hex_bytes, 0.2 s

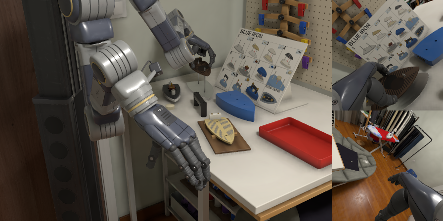R 4 401 617, 0 100 0, 88 0 -48, 96, tips 15 -12 123, 21 106 124, 4 106 125, -13 107 122, -28 104 102. L 138 497 1611, 0 100 0, -99 0 -17, 62, tips 16 -9 125, 23 -84 126, 6 -89 125, -10 -43 56, -22 -42 52. Base. Camera 1441, -2 41 91, 100 4 0

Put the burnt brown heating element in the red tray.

8008008008008008000008008008008008008008008008008008008008008008007FF7FF71780080080080D800800800800800800800800800800800800800800800800800800
